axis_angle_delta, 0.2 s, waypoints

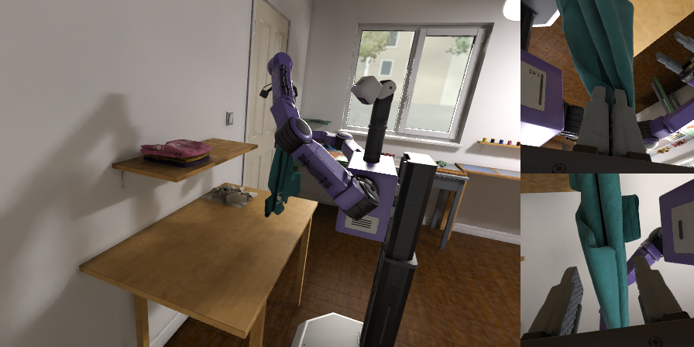R 463 -220 330, -31 89 -32, -94 -35 -5, 51. L 394 -5 534, -14 -43 -89, 60 -75 27, 7. Base. Camera 73 1133 638, 34 -90 -29, -93 -37 7

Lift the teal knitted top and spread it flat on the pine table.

right position: 1.0 1.7 0.1; rotation: 0.21 0.43 0.88 5.7
left position: -1.0 0.4 -0.1; rotation: 0.24 -0.22 -0.95 10.0; gripper: 0.5
base: 0.0 0.0 0.0
